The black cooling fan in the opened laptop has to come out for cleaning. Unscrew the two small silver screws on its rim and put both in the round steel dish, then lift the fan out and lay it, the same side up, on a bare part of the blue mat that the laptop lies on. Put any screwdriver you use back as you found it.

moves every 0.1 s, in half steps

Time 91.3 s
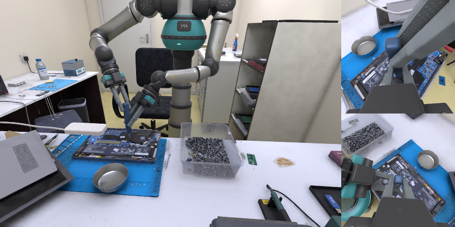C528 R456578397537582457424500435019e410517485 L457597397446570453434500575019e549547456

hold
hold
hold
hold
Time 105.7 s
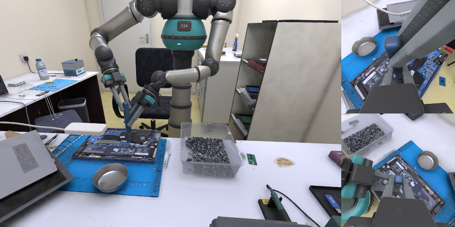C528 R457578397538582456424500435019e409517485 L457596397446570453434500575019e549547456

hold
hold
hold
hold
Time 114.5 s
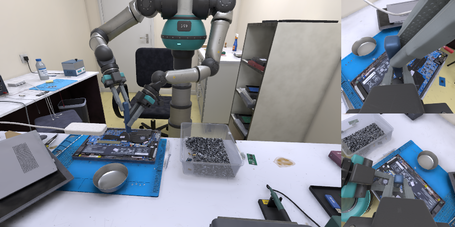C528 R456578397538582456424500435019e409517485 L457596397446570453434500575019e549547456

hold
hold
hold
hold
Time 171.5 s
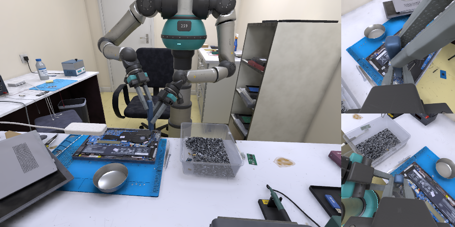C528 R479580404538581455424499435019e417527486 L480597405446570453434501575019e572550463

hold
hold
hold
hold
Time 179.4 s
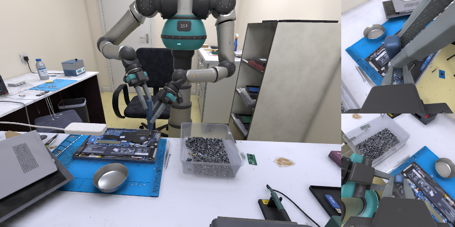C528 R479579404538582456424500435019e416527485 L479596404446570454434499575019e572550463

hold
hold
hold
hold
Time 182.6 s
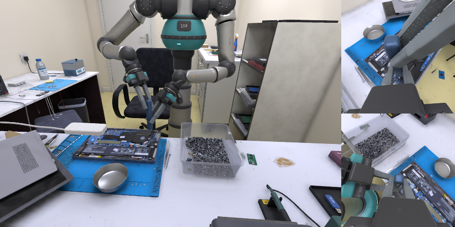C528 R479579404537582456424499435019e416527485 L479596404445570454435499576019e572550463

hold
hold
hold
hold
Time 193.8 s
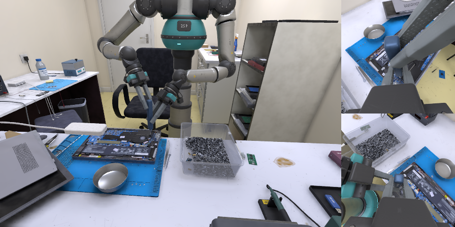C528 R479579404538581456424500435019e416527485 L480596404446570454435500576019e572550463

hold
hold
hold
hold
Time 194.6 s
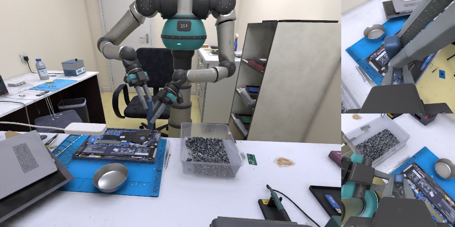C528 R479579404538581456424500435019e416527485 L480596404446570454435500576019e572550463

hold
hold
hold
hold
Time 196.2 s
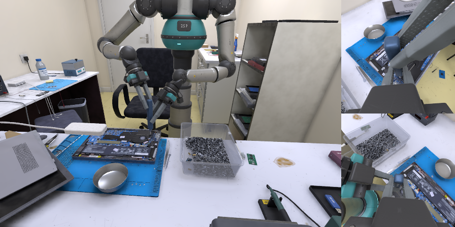C528 R479578404538581456424500435019e416527485 L480596404446570454435500576019e572550463

L502504500
hold
hold
hold
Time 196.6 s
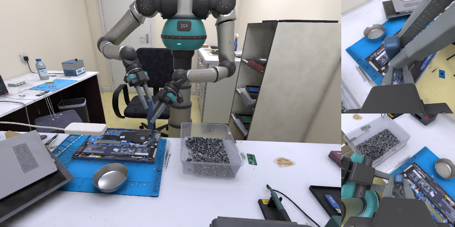C528 R479579404538581456424500435019e416527485 L480596405446570454435500576019e572550463

R498504500
hold
hold
hold
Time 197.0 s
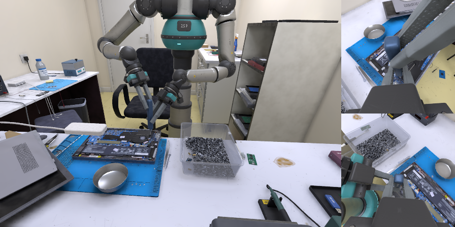C528 R479579404538581456424500435019e416527485 L480596404446570454435500576019e572550463

hold
hold
hold
hold
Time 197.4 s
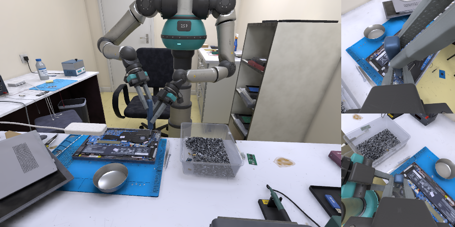C528 R479579404538581456424500435019e416527485 L480596404446570454435500576019e572550463

hold
hold
hold
hold
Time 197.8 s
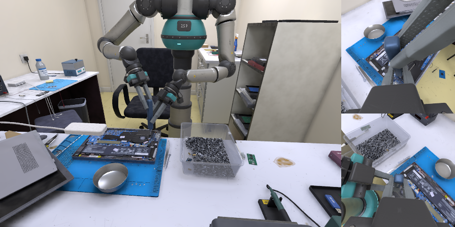C528 R479579404538581456424500435019e416527485 L480596404446570454435500576019e572550463

hold
hold
hold
hold
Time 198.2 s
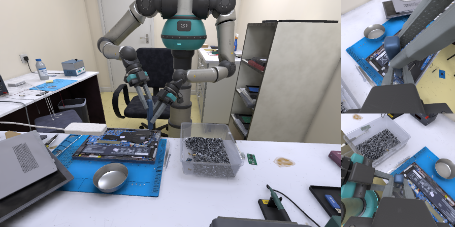C528 R479579404538581456424500435019e416527485 L480596404446570454435500576019e572550463

hold
hold
hold
R498506500 L500504500
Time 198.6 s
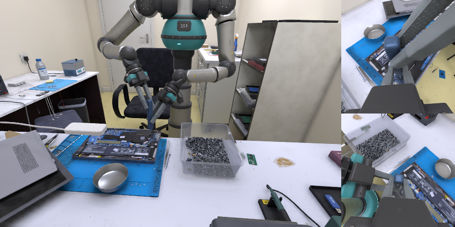C528 R479579404538581456424500435019e416527485 L480596404446570454435500576019e572550463

L500506500
hold
hold
hold
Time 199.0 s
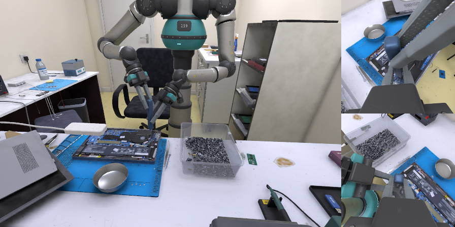C528 R479579404538581456424500434019e416527485 L480596405446570453434500576019e572550463

hold
hold
hold
hold
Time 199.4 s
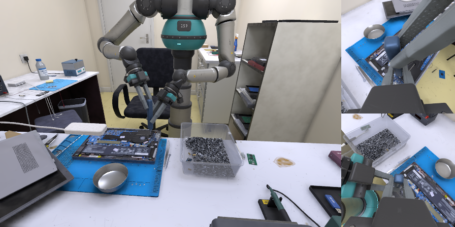C528 R479579404538581455424499434019e416527485 L480596404446570453435500576019e572550463

hold
hold
hold
hold
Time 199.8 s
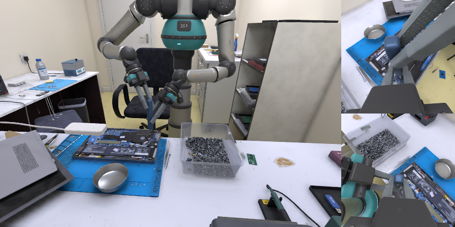C528 R479579404538581455424499434019e416527485 L480596404446570453435500576019e572550463

hold
R496508501 L500508500
R499510502 L500508502
L499510504
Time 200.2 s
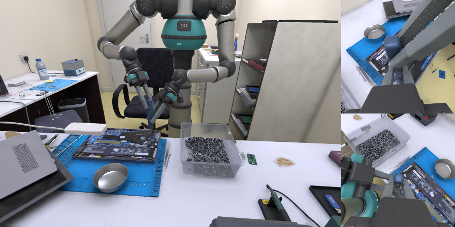C528 R479579404538581455424499434019e416527485 L480596405446570453435500576019e572550463

L500510502501500498500
R499512502 L500510502
hold
hold
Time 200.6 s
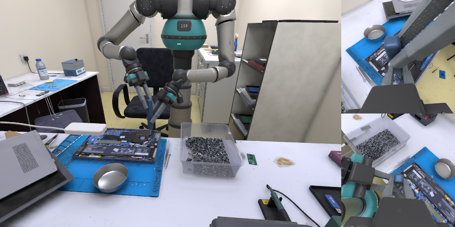C528 R479579404538581455424499435019e416527486 L479596405446570453435500576019e572550463

hold
hold
hold
hold
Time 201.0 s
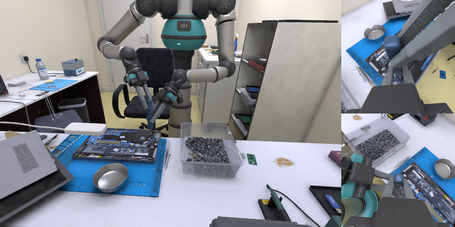C528 R479579404538581455424499434019e416527486 L480596404446570453435500576019e572550463

hold
hold
hold
hold
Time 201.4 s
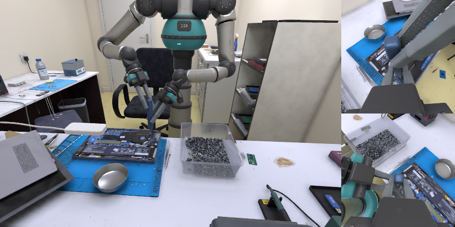C528 R479579404538581455424499435019e416527486 L480596405446570453435500576019e572550463

hold
hold
hold
hold
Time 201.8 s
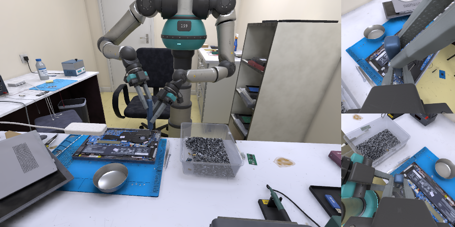C528 R479579404538581455424499435019e416527486 L479596405446570453435500576019e572550463

hold
hold
hold
hold
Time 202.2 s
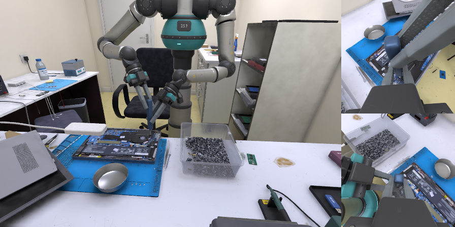C528 R479579404538581455424499434019e416527486 L480596404446570453435500576019e572550463

hold
hold
hold
hold
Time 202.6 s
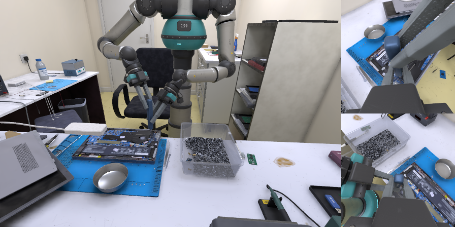C528 R479579404538581455424500434019e416527486 L480596405446570453435500576019e572550463

hold
hold
hold
hold
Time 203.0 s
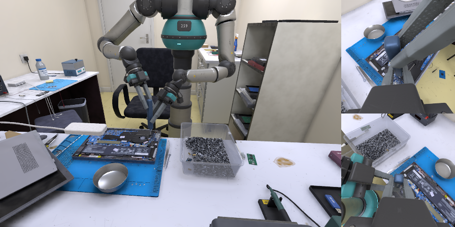C528 R479579404538581455424499435019e416527486 L480596405446570453435500576019e572550463

hold
hold
hold
hold
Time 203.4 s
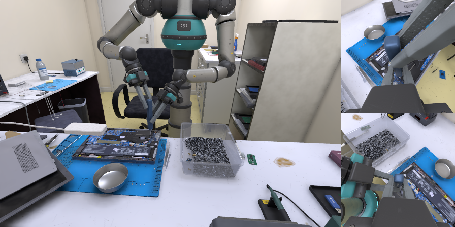C528 R479579404538581455424499434019e416527486 L480596404446570453435500576019e572550463

hold
hold
hold
hold
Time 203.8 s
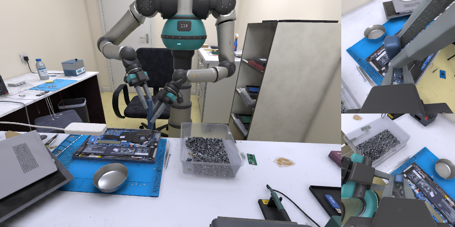C528 R479579404538581455424500434019e416527486 L480596405446570453435500576019e572550463

hold
hold
hold
hold
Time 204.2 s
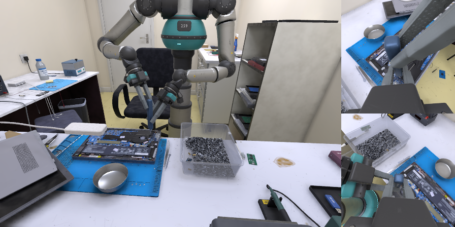C528 R479579404538581455424499435019e416527486 L479596405446570453435500576019e572550463

hold
hold
hold
hold
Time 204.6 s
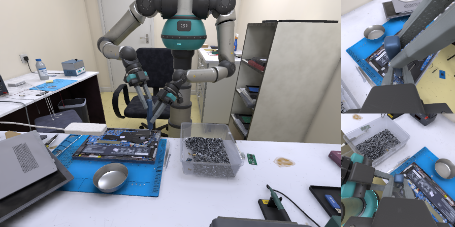C528 R479579404538581455424499435019e416527486 L479596404446570453435500576019e572550463

hold
hold
hold
hold
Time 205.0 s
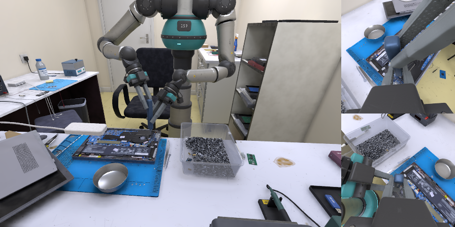C528 R479579404538581455424499434019e416527486 L480596405446570453434500576019e572550463

hold
hold
hold
R499510502
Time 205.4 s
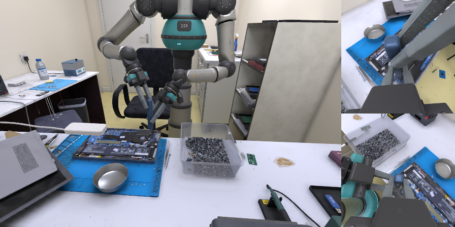C528 R479579404538581455424499435019e416527486 L480596405446570453435500576019e572550463

R498508500 L500506500
R499504502 L500502502
R498500500 L498498500
R498496499 L500494498
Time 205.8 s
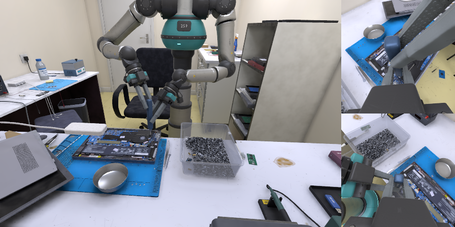C528 R479579404538581456424500435019e416527485 L479596405446570454435500576019e572550463

R500492498 L501492498
L500492498500500500511
R498496500
hold
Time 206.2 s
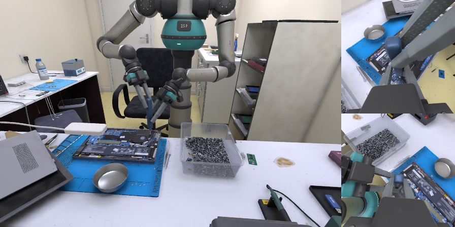C528 R479578404538582456424500435019e416526485 L480595404446571454435499576030e572550462

L498498500
hold
hold
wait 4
L500500502
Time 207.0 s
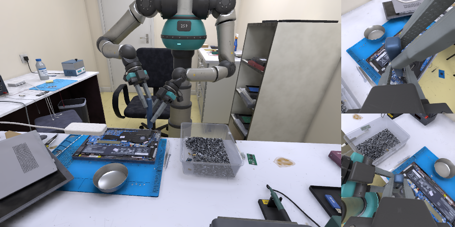C528 R479577404538582456424500435019e416526485 L479595404446571454435500576030e572550462

hold
hold
hold
R500486500 L511486510500500500503
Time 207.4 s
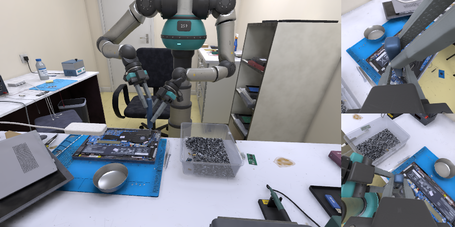C528 R479577404538582456424500435019e416526485 L479595405446571454435500576030e572550462

R500472500 L523468519500500500511
R497464497 L541452523500498500500
R492462494 L555444521498498500508e556490508
R482448488501500498500 L571446503499496502500e569482503
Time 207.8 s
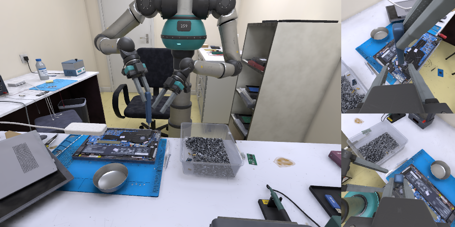C528 R478570403538582456424500435019e414524483 L488585409447570453434500575049e581549465

R475436484503504495500 L582456481497494503507e574474500
R474440480508514490500 L589460467497492503500
R479454481514522484500 L588458463497490503506
R485466483517526479500e502502491 L585456460499488502500
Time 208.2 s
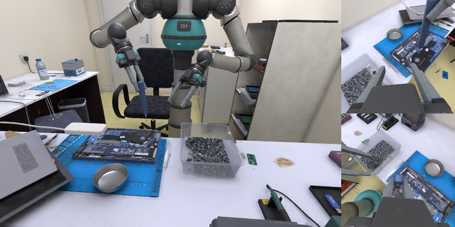C528 R473558400540581458419510442019e411518480 L507575403448568448429500571062e597542465

R490474486517528479500 L582454456499488502505
R493478489517528479500 L578448451499488502500
R493478487515528480500 L574446450498488500504
R491478488515528480500 L571444447500486500500
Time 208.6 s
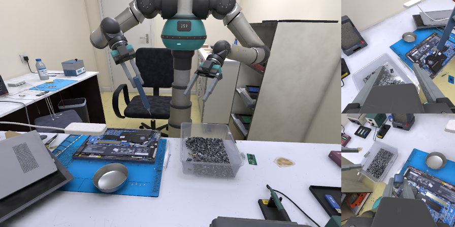C528 R471552397544580459412532466019e411519479 L526562392453567442422500563071e609533463

R491478488517528479500 L571444447500484500504
R493478487517526479500 L572442449500486500500
R492478485515526480500 L570442451500486498500
R493476487515528480500 L571438453500486498500
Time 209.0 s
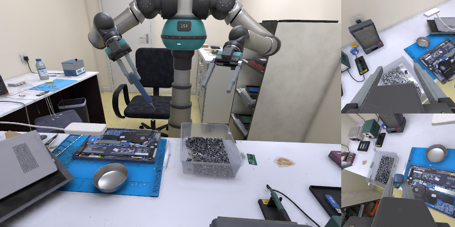C528 R469547394549577460413549490019e412519477 L542549381460567437416500554075e617523459

R491476488517528479500 L570436457500486500504
R491478488518526481500 L569432464500486500500
R493478487517526479500 L568430468500488500500
R492476485517528479500 L567426473500488500500
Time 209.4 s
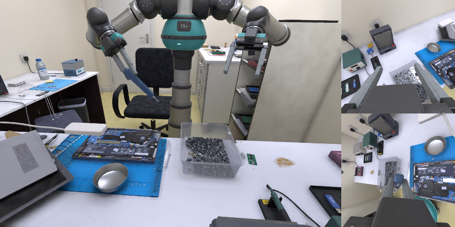C528 R467542391552575459423562514019e412519475 L557534373466567434411500545079e624512458

R493476487517528479500 L568424476500488500500
R495476489517526479500 L567424479500490500500
R497474488518526481500 L563422482500490498500
R501474487520526481500 L562426484500490498500
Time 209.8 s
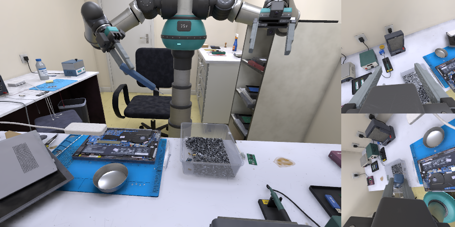C528 R466536388555572459438569538019e413519473 L571516369472567431407500538079e628501459

R503474489520526481500 L556432486500490500500
R508472490520524481500 L545446489500492500500
R510470491522524480500 L531462492500494500500
R512470491524524480500 L517480496
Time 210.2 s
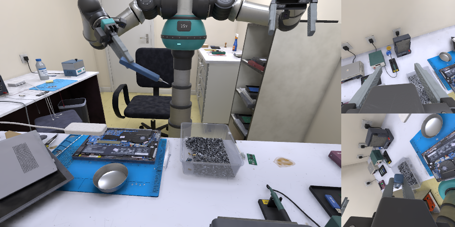C528 R468531386558571459455569557019e414519469 L580506367475567430406500533079e629496459

R515470492524524480500
R516468492522522480500
R519468493524522480500
R518468491524522480500
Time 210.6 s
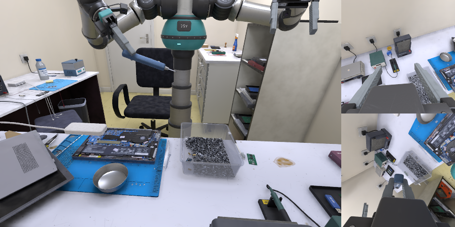C528 R471524385562569461477562575019e415518463 L580505367476567430405500533079e630495459

R518468491524522480500
R519468493524522480500
R517468494524522480500
R518468491524522480500
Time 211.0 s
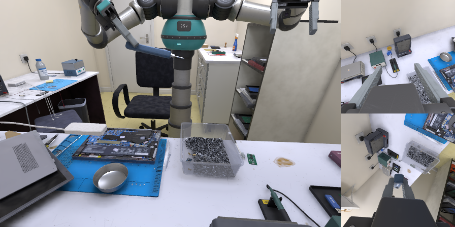C528 R475517383565566463499549587019e417516458 L580505367476567430405500533079e630495459

R518468491524522480500
R518468491524522480500
R519468493524522480500
R519466493524522481500
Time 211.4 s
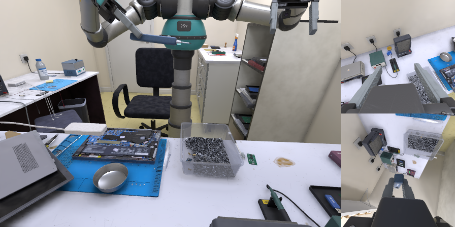C528 R480510381569562464521531593019e420515453 L580505367476567430405500533079e630495459

R518466491524522481500
R518468491524522480500
R516470492524522480500
R515472492520518482500
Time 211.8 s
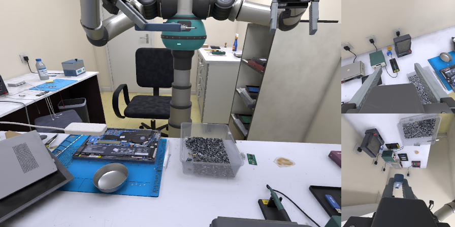C528 R483503379572559463540509591019e421513449 L580505367476567430405500533079e630495459

R513478495515514486500
R507488496508508492500
hold
hold
hold
